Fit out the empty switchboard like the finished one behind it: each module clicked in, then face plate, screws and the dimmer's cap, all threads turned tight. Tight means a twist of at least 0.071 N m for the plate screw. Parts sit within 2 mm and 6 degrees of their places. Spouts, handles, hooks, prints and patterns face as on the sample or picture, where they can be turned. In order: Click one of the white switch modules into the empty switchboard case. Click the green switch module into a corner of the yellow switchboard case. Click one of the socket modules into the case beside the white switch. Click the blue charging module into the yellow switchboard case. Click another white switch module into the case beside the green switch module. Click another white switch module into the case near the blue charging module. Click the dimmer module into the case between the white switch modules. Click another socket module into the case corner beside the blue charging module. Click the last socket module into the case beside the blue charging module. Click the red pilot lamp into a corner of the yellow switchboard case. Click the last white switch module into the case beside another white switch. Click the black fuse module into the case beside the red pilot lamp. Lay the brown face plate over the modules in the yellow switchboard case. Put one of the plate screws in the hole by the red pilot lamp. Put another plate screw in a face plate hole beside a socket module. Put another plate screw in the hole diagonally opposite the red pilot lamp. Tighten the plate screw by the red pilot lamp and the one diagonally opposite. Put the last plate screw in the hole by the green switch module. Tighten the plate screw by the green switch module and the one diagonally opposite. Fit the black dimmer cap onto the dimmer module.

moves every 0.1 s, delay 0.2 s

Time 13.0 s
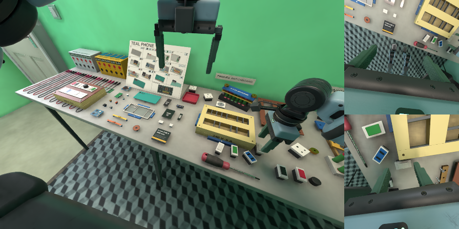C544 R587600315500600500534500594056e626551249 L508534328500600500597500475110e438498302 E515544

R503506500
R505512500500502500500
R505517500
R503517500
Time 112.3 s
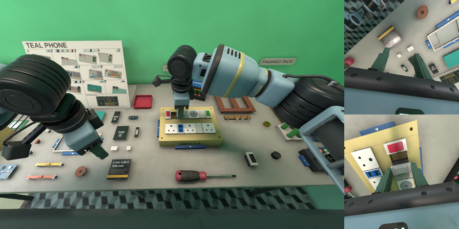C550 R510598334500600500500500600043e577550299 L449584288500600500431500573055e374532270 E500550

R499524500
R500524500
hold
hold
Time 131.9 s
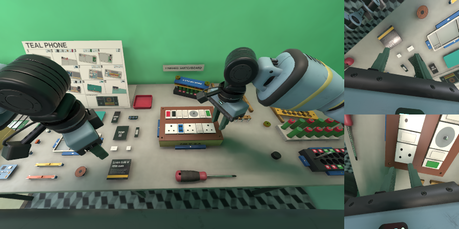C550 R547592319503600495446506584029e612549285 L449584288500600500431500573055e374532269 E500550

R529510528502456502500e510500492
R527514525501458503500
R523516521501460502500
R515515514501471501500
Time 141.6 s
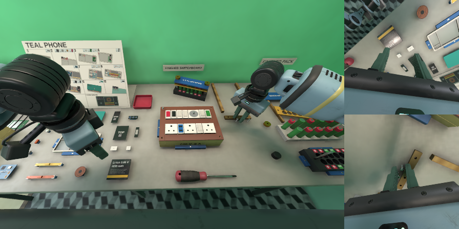C550 R575608334500600500442500581019e623554275 L449584288500600500431500573055e374532269 E500550

R500500500500500500481
hold
hold
hold
R500498500
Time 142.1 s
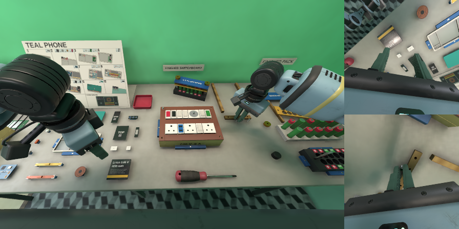C550 R575608334500600500442500581007e623554275 L449584288500600500431500573055e374532269 E500550

R500488500500502500500e501493500
R500477500500504500500e501487501
R497470499500512500500
R492468497500521499500
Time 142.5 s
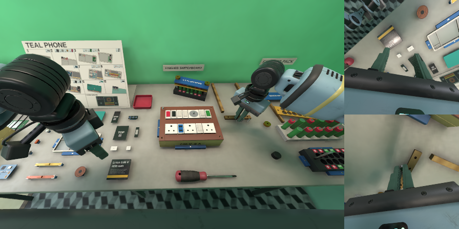C550 R575604334500600500443500582007e623551275 L449584288500600500431500573055e374532269 E500550

R476474493500528500500
R459484487500533500500
R449491483500537500500
R445494482500539500500e475498521
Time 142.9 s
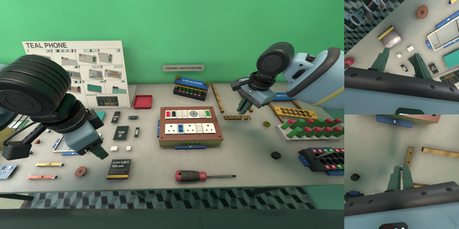C550 R568593332500600500474500596007e620549279 L449584288500600500431500573055e374532270 E500550

R444496481500540500500
R444495481500540500500
R442495481500541500500
R441496481500541501500
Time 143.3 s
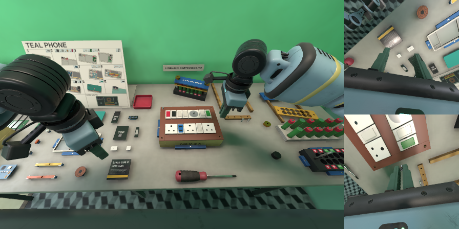C550 R544590324500600500530500595007e607548288 L449584288500600500431500573055e374532269 E500550

R441495481500542501500e454497520
R440495480500543500500e452488518
R441495480500542500500e451482515
R445496482501539501500e452487511
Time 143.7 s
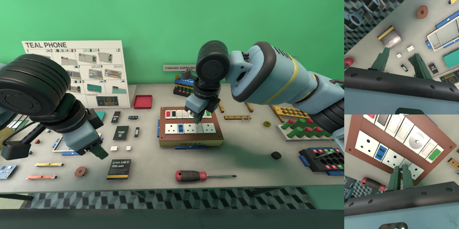C550 R518588316500600500580500560007e587546297 L449584288500600500431500573055e374532269 E500550

R455499486501534501500e461495506
R467505489500526501500e470501503
R479509493500518501500
R492512497500511500500
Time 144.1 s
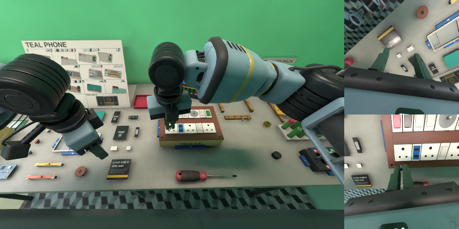C550 R496587309500600500599500510007e570543300 L449584289500600500431500573055e374532270 E500550

R499509500500506500500
hold
R500501500
hold
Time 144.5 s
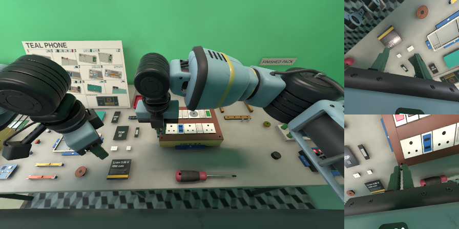C550 R492591307500600500600500495007e568545300 L449584288500600500431500573055e374532269 E500550

hold
R500505499
R500510498
R500511498
R500508499
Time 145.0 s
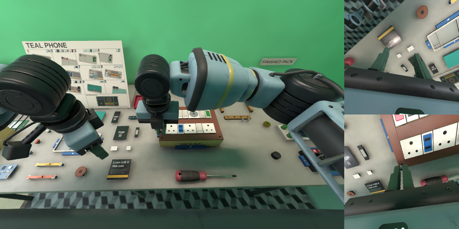C550 R492593307500600500600500496007e568546300 L449584288500600500431500573055e374532269 E500550

R500507499
R500506500
hold
hold
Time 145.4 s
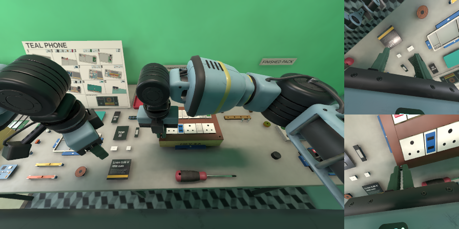C550 R492596307500600500600500496007e568548300 L449584288500600500431500573055e374532269 E500550

R500500500
hold
R501501500
R501503500
R500505500
R500505500
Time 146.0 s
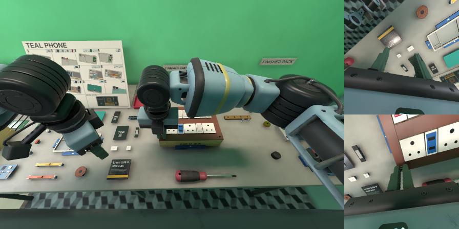C550 R492597307500600500600500496007e568549300 L449584288500600500431500573055e374532269 E500550

R500504500
hold
hold
R500503500500500500511 L500500500500500500461
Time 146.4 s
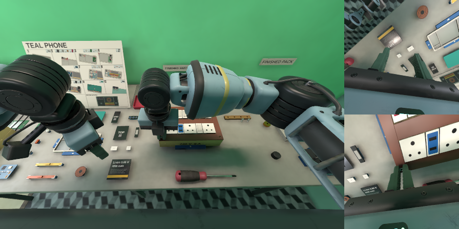C550 R492598307500600500600500496007e568549300 L449584288500600500431500573055e374532270 E500550

hold
hold
hold
hold
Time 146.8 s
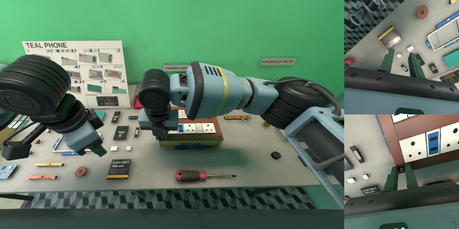C550 R492599307500600500600500496018e568550300 L449584288500600500431500573020e374532269 E500550

hold
R503496501500499500500 L503501504500490500500
R507488502500497500500 L507502510500474500500
R520485507500488500500 L511503514500460500500e511497512
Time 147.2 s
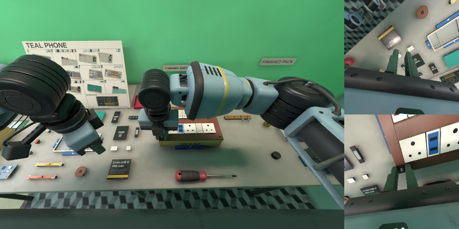C550 R493598307500600500600500496018e568549300 L449584289500600500427500569016e375532270 E500550

R538488512500474500500 L513504516500453500500e514494513
R552493516500463500500 L514503516500451500500e513495513
R558497518499458500500 L514503516500451500500e514497513
R558499519499457500500 L513503516501452500500e514496512
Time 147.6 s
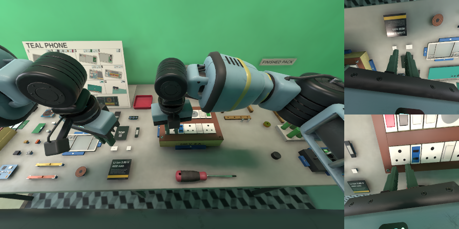C550 R507593311500600500595500530018e582547298 L454585296500600500400500510016e380531275 E500550

R557501518500458500500 L512504516501453500500e512498511
R556500517500458499500 L512503515500454500500e514498511
R555500517500459499500 L512503515500455500500e514499511
R554501517500460500500 L512503515500456500500e513499510
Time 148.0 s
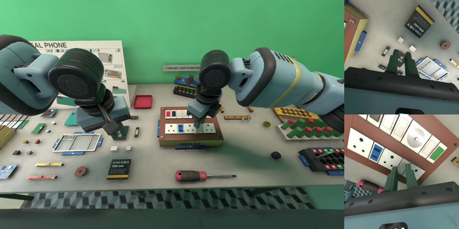C550 R532593319500600500559500581018e603546291 L460587302500600500418500443016e386529281 E500550

R554502517500460500500 L512503515501457500500e513496509
R554505517500460499500 L512503514501456500500
R554507517500460499500 L512503515500455500500
R553509517500460500500 L512504516500454500500
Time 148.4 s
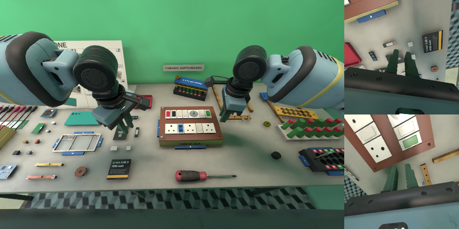C550 R556594326500600500504500600018e618546281 L465588309500600500470500405016e392528285 E500550

R549510516500462500500e518501482 L513504516500452500500e515497510
R540511513500468500500e513499486 L513504516500451500500e517495508
R527512509500477500500 L513503517500450500500e516496508
R514512504500487499500 L513504517500449500500e516499508
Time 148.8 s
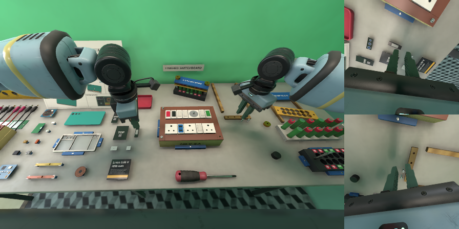C550 R577598333499600500452500588018e625547274 L470590316500600500540500408016e398528289 E500550

R505509502500494499500 L514503517501450500500e517499508
L514503516501450500500e518500508
L514504516500449500500e517500507
L513505517500449500500e519499507
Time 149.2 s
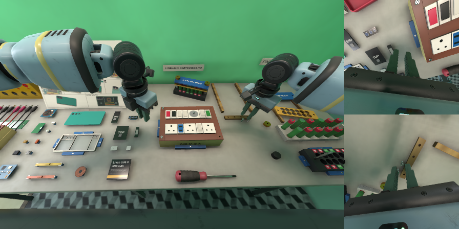C550 R581602334500600499441501581018e626548273 L476591323500600500592500460016e406527292 E500550

L513503517500450500500e518498506
L513503517500450500500e520498506
L514504517501450500500
L514504516501450500500
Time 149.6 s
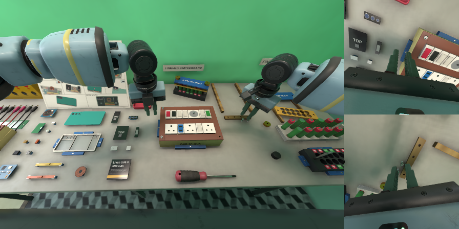C550 R581602334500600500441500581018e626548273 L482593331500600499594500535016e415527295 E500550

R500499500 L513503516500450500500
L513504517500450500500e522500504
L512504515501457500500e520499504
L510502512501471500500e515500502
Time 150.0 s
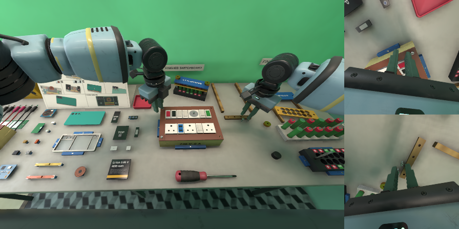C550 R581602334500600500441501581018e626548273 L488594338500600499545501589016e424527297 E500550

L506502507500485500500e510501502
hold
L500499501
hold
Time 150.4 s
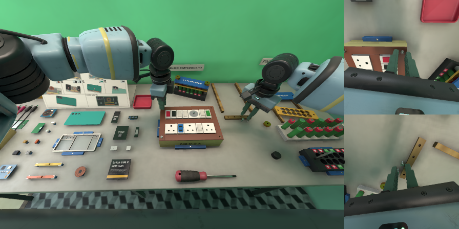C550 R581602334500600500441500581018e626548273 L491595341500600500518500598016e428528298 E500550

L500500500
R500504500
R499511501
R499514501
R499512500
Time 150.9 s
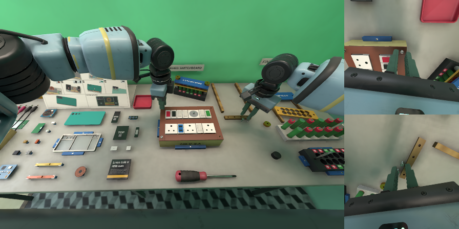C550 R581603334500600500441501581018e626549273 L491595341500600500519500598016e428528298 E500550

R500508500
hold
R500501500
hold
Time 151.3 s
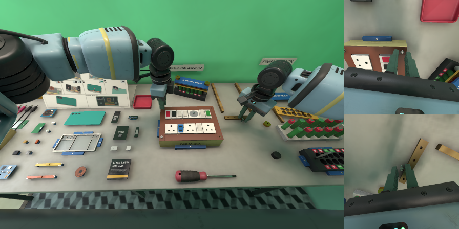C550 R581608334500600500441501581018e626550273 L491595341500600500519500598016e428528298 E500550

hold
R500500500500500500482
hold
hold
hold
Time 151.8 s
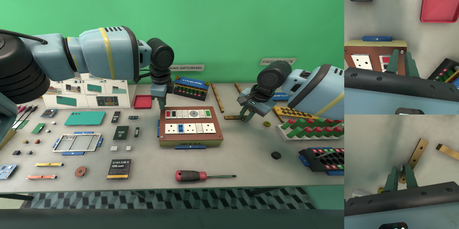C550 R581608334500600500441501581008e626550273 L490595341500600500519500598016e428528298 E500550

R500495500
R500486500
R496478497500491500500
R488474491500477500500
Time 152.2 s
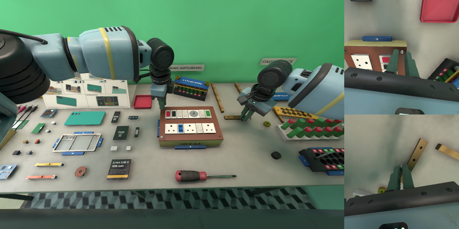C550 R581605334500600500441501581007e626549273 L490595341500600500519500598016e428528298 E500550

R479477483500464500500e501489500
R470484475500457501500e499490502
R465490470499454500500
R463492469499452500500
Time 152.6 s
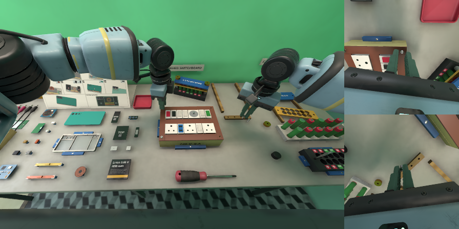C550 R572596327500600500410500544007e626545273 L491595341500600500519500598016e428528298 E500550

R462492470500452501500
R463493471499454501500
R467494473499458500500
R472496477500464500500e488496511
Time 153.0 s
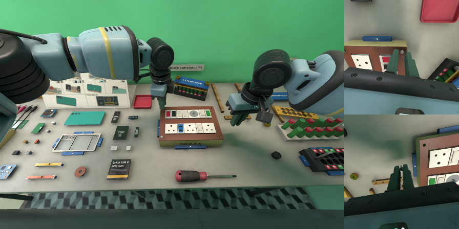C550 R556592314500600500403500475007e622545277 L491595341500600500519500598016e428527298 E500550

R479497483500474500500
R487499489500486500500
R494501494499494500500
R498501498
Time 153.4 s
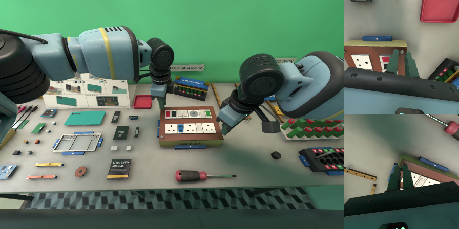C550 R546591307501600500421501439007e618544281 L491595341500600500519500598016e428528298 E500550

hold
hold
R499505503 L500503500
R499509505 L499506501
R499509505 L499508501
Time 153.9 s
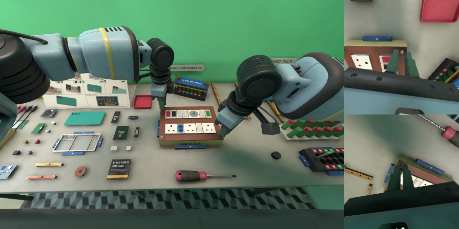C550 R546591306500600500422500438007e617544282 L491595341500600500519500598016e428528298 E500550

R499507503 L500506500
R500507501
R500506500 L500501500
hold
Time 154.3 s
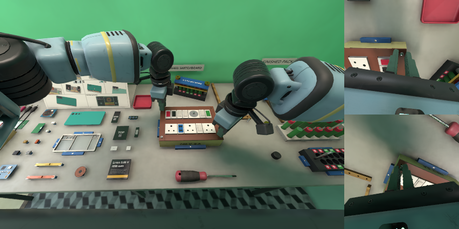C550 R545595308501600500422500438007e616546282 L490598342500600500519500598016e428529299 E500550

hold
R500502500500500501500
hold
R500500500
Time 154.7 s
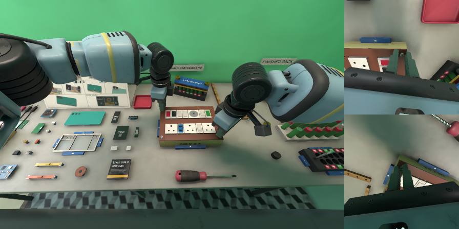C550 R545596308500600500422500438007e617546282 L490598342500600500519500598016e428529299 E500550

R499500501
R499501501
R499502500
R500503500
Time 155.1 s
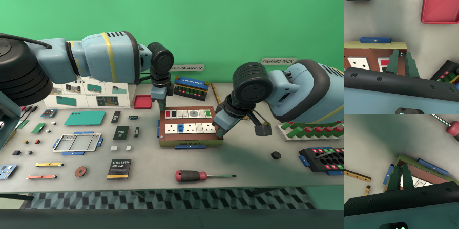C550 R545596308500600500422500438007e617546282 L490598342500600500519500598016e428529299 E500550

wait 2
R501501499
R501499499
R501501498
R501502499
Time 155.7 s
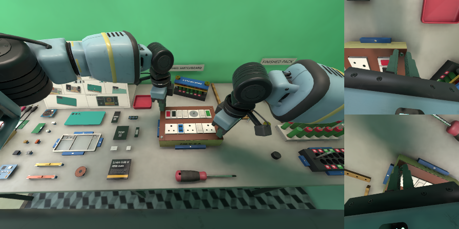C550 R545596308500600500422500438007e617547282 L490598342500600500519500598016e428529299 E500550

R501502499
R500501500
hold
hold
